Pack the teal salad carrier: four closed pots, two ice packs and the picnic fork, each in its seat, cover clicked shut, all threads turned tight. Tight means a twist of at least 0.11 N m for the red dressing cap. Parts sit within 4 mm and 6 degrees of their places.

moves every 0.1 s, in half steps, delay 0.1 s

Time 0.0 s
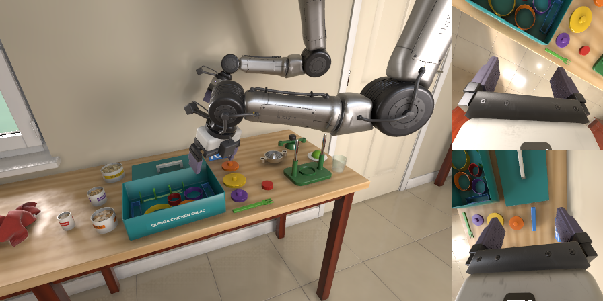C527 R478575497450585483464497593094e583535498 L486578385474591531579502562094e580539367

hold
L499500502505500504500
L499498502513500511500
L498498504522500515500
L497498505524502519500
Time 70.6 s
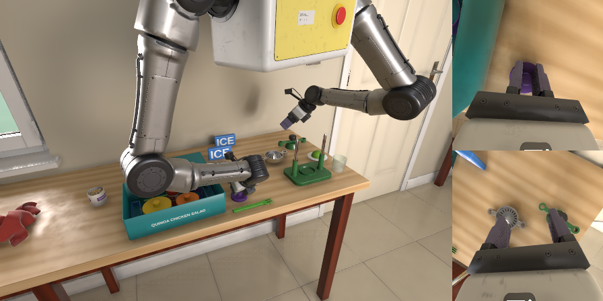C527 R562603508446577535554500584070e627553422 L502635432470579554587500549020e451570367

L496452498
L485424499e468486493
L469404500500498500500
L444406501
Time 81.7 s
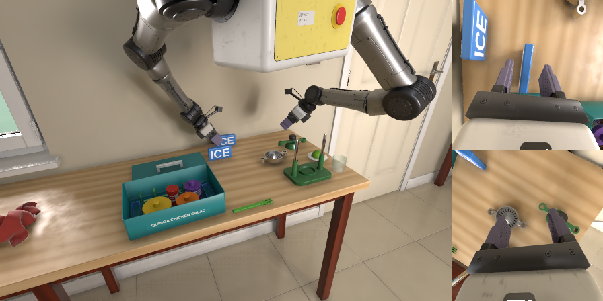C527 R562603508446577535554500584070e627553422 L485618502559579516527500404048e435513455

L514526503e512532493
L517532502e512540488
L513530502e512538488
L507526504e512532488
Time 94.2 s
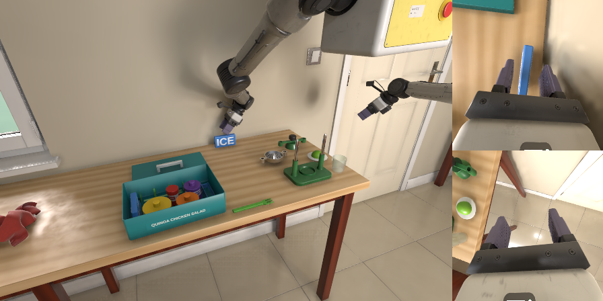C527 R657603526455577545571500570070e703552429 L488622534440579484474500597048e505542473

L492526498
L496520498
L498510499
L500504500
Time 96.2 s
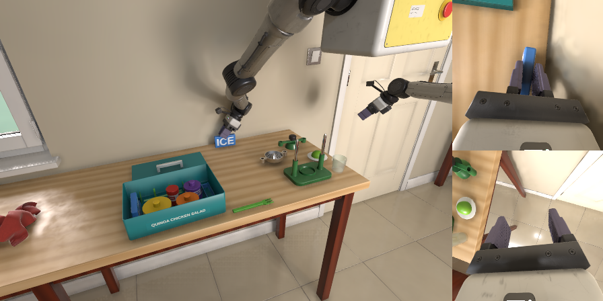C527 R657603526455577545571500570070e703552429 L487627533440579484474500597020e509544474

L498460490500506500500
L491458464500516500500
L486466433500528500500e404480422
L487468409500538500500
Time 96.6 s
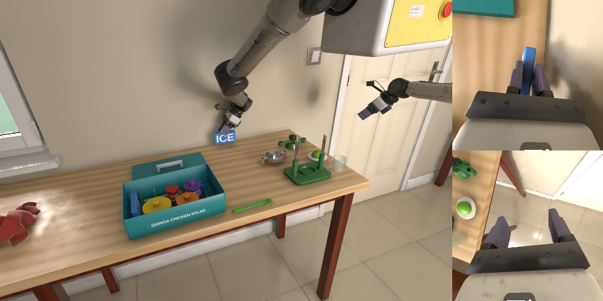C527 R657603526455577545571500570070e703552429 L486619528439579490483500599020e493540462

L486464397500544500500
L485460390498546499500
L485460386498548499500
L486462387500550500500
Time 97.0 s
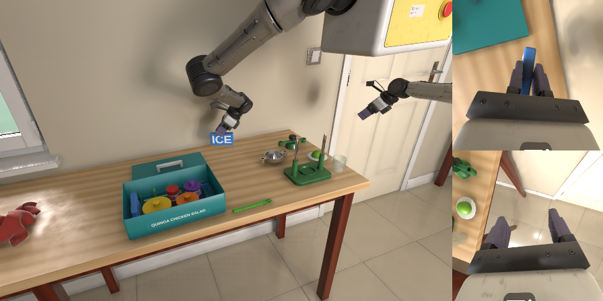C527 R657603526455577545571500570070e703552429 L483610503440579513521500598020e474531438

L487462385500550500500
L487464385500550500500
L486470387500550500500
L485480384499550502500
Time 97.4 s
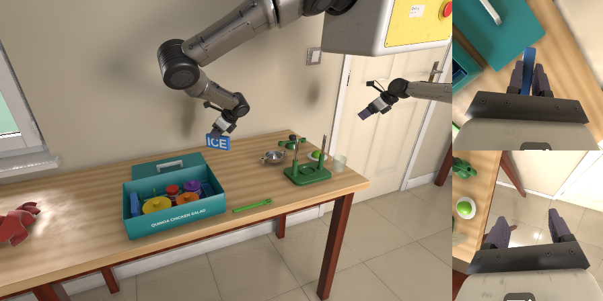C527 R657603526455577545571500570070e703552429 L480603481447579532551499586020e464516411

L487488380499550502500
L490494384498550499500
L491498391498548499500
L491500404500542500500
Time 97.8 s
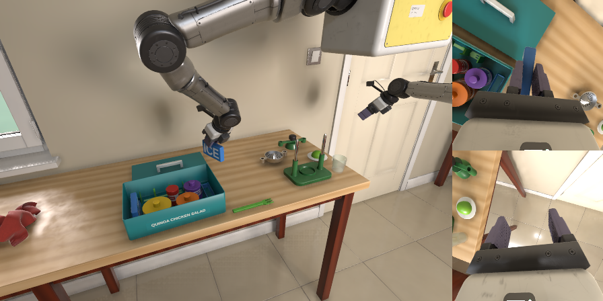C527 R657603526455577545571500570070e703552429 L478601456462579549579500561020e463501389

L493500419500534500500
L493500437500526500500
L495500455500518500500
L497500474500512500500
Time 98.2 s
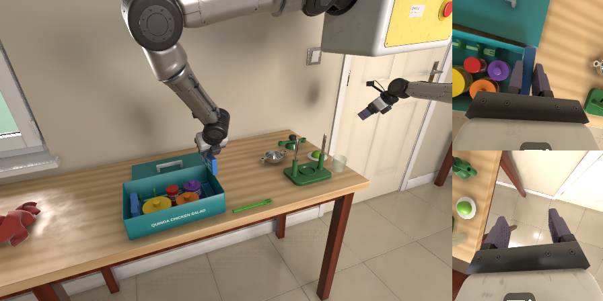C527 R657603526455577545571500570070e703552429 L477601440475579556592500540020e465493380

L498500490
hold
hold
hold
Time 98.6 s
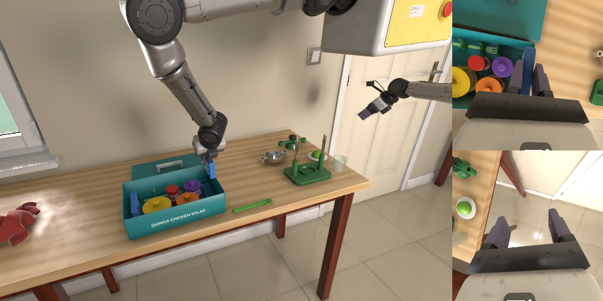C527 R657603526455577545571500570070e703552429 L476601437477579557593500537020e465492380

hold
L499498502
hold
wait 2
L496514485
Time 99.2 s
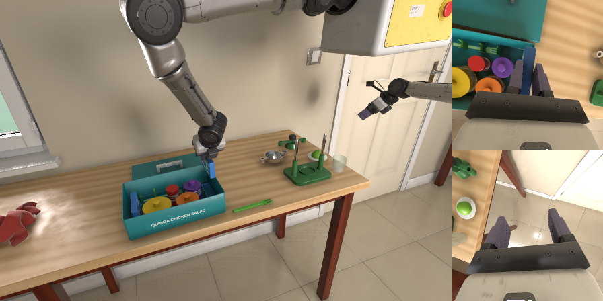C527 R657603526455577545571500570070e703552429 L476601438477579557593500537020e465492380

L494532471
L497556474
L500572487
L500570496e498556537
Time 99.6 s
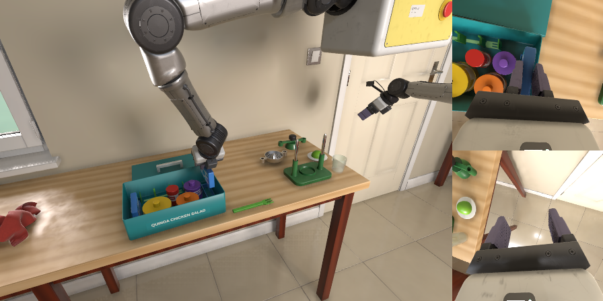C527 R657603526455577545571500570070e703552429 L475614433477579558593500537020e465500384

L501554498
L498540499
L499534497
L500532500
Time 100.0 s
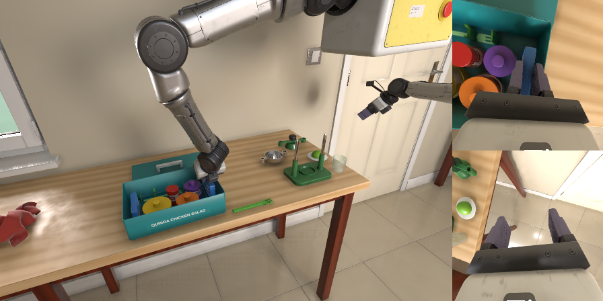C527 R657603526455577545571500570070e703552429 L475623433477579557593500537020e465508389

L500526500
L500514500
hold
hold
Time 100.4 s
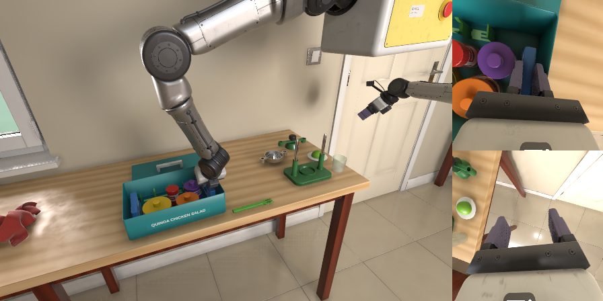C527 R657603526455577545571500570070e703552429 L475626433477579557593500537020e466512390

L500502500500500500510
L500502500500500500505
hold
hold
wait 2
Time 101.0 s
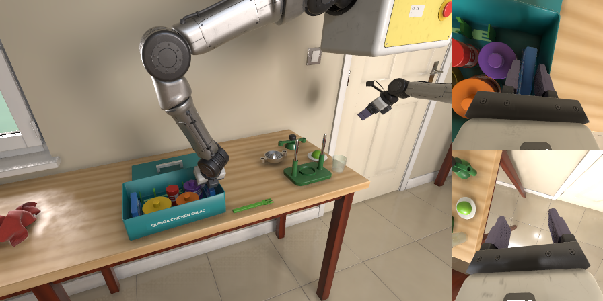C527 R657603526455577545571500570070e703552429 L475626433477579557593500537026e466512391

hold
hold
hold
hold
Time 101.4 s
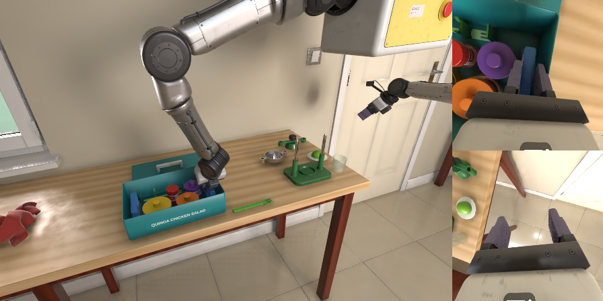C527 R657603526455577545571500570070e703552429 L475626433477579557593500537025e466512391

hold
hold
L499500497
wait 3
L500476500
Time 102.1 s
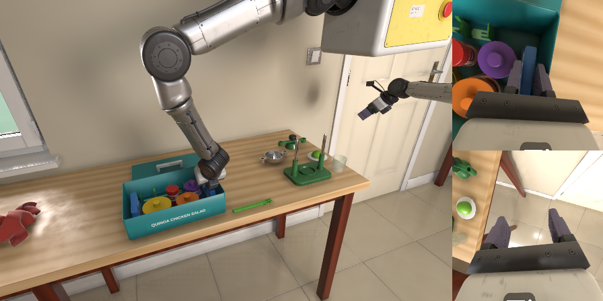C527 R657603526455577545571500570070e703552429 L475626433477579557593500537025e466512390

L502452501
L506438496498492499500
L517438493496480498513
L539462484494456495500
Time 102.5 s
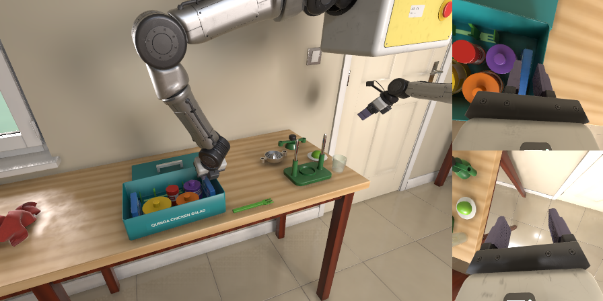C527 R657603526455577545571500570070e703552429 L478613431472580553588500547025e465502385

L560490473491432491500
L574508467487420489500
L575514465488418488500e506558534
L575524465491418487500
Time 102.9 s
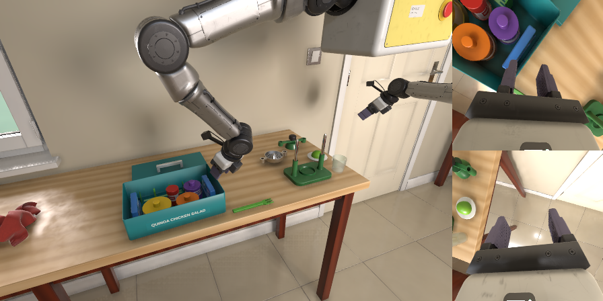C527 R657603526455577545571500570070e703552429 L491614425457586528553499585038e466510389

L577536466494418486500
L577548466496420485500
L573554469498426486500
L561550474499438488500
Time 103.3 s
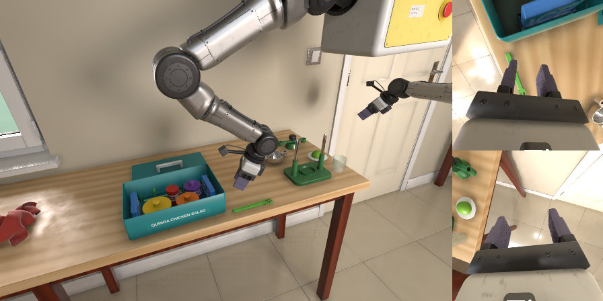C527 R657603526455577545571500570070e703552429 L508623418459591499497499600038e471526395

L550542480500448491500
L536530486501462494500
L525520490501474494500
L513510495
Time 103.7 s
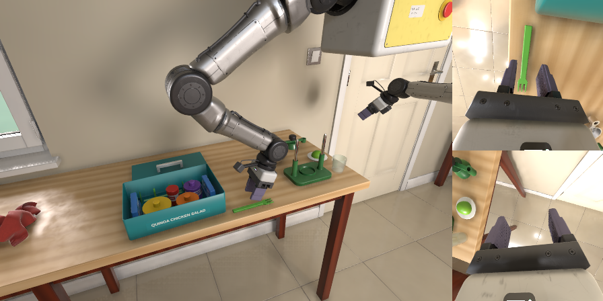C527 R657603526455577545571500570070e703552429 L516630414466593488466500594038e475534395

hold
L500500500500500500500
hold
L498502499
L496512500
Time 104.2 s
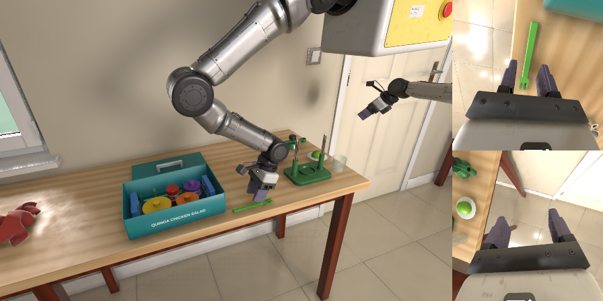C527 R657603526455577545571500570070e703552429 L517631414466593487465500594038e476534395

L492524498
L492528498
L494528499
L496524500e505510512
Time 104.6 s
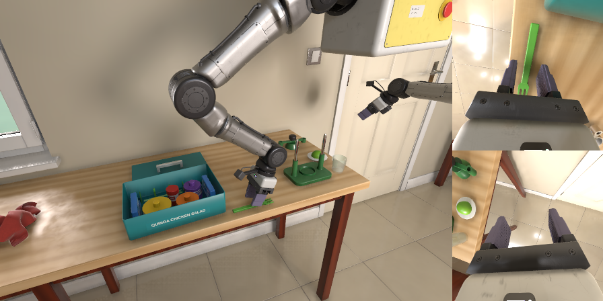C527 R657603526455577545571500570070e703552429 L515636414466593487465500594038e477536396

L498520499
hold
L501502498
L500500500500500500473
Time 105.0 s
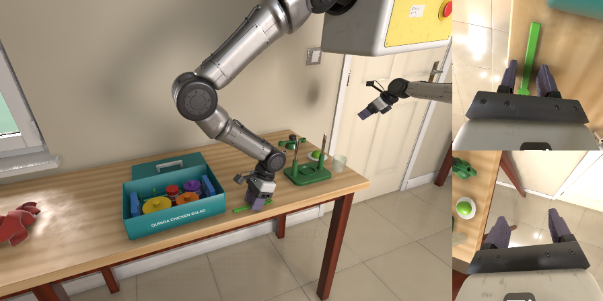C527 R657603526455577545571500570070e703552429 L515639414466593487465500594038e478537398

hold
hold
hold
hold
hold
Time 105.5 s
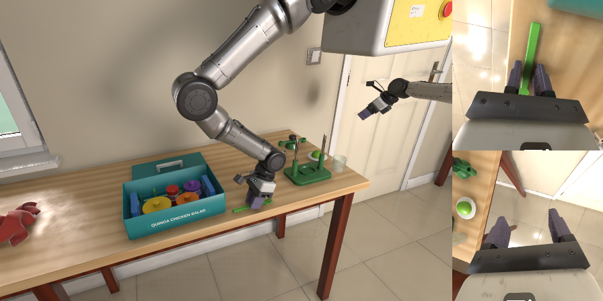C527 R657603526455577545571500570070e703552429 L515639414466593487465500594016e478538398

hold
hold
L500480500500500500497
L500456500
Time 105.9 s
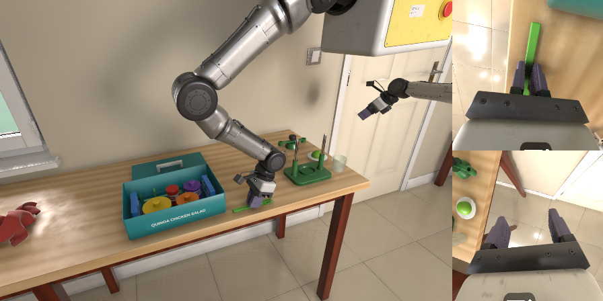C527 R657603526455577545571500570070e703552429 L515638414467593487465500594013e477537397

L494428499
L488410503
L468406507
L446416511
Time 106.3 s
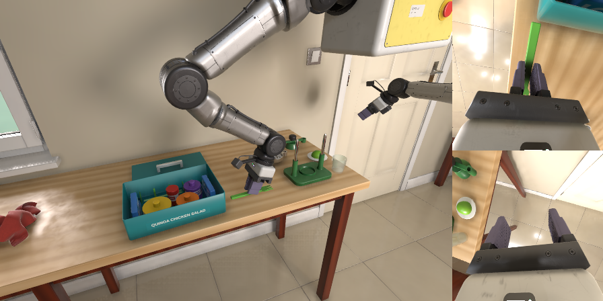C527 R657603526455577545571500570070e703552429 L512620415467593487465500594013e471524392

L418448518
L396482522500498500500
L385498526
L383500525
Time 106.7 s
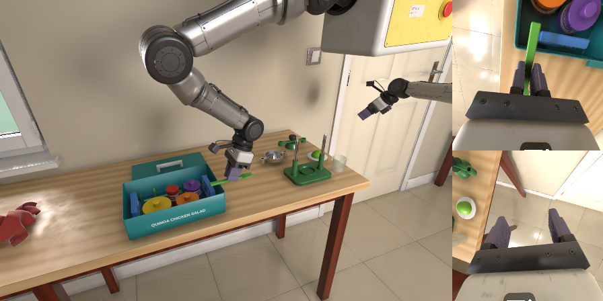C527 R657603526455577545571500570070e703552429 L491613419467593487464500593013e466509388

L384500523
L386500524
L385500526
L387498527502498501500
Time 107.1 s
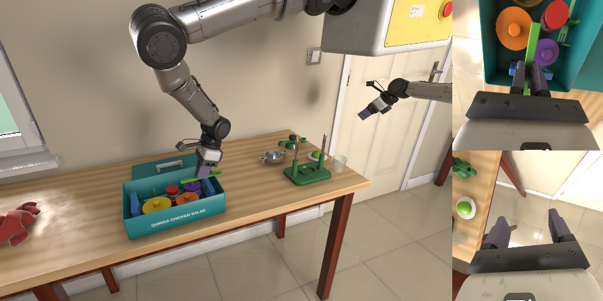C527 R657603526455577545571500570070e703552429 L463613425467593487464500593013e464503388

L396498522
L404500520
L418500518
L435498515
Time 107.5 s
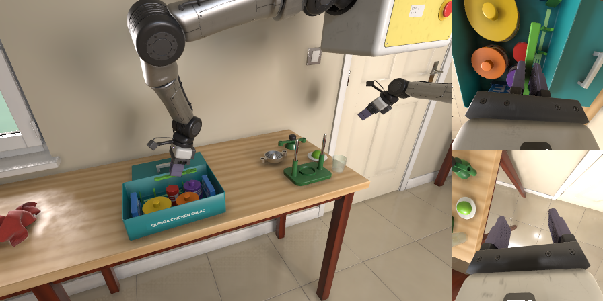C527 R657603526455577545571500570070e703552429 L445613429467594487464500593013e463502390

L453500510
L468500507
L485500504
hold
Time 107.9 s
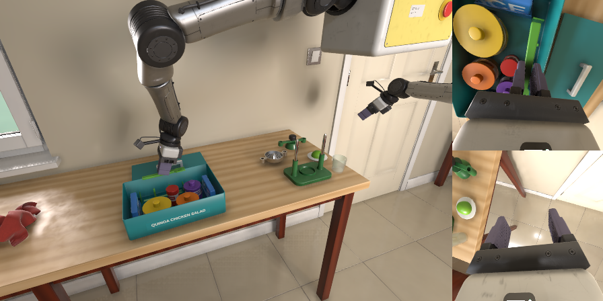C527 R657603526455577545571500570070e703552429 L437613431467594487464500593013e463503391

hold
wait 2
L483514503e497508516
L470530507
L475548510500500500500
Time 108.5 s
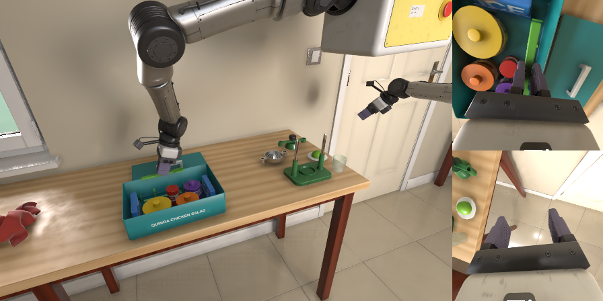C527 R657603526455577545571500570070e703553428 L435615431467593487464500593013e462505394

L489562504
L498558499
L500544500
L498534499
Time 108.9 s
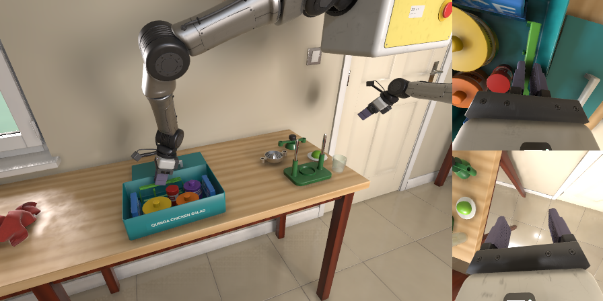C527 R657603526455577545571500570070e703552428 L432628432467593487463500593013e464514400

L500528500
hold
L502504501
hold
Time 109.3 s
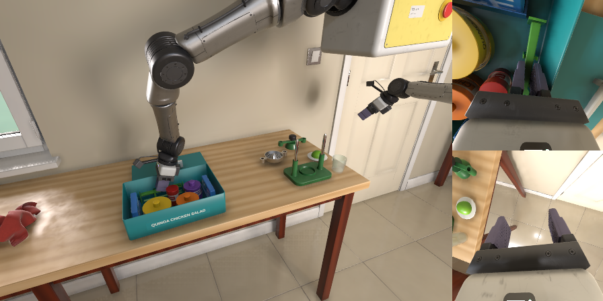C527 R657603526455577545571500570070e703552428 L432632432467593487464500593013e465517402

hold
L500500500498500499505
hold
hold
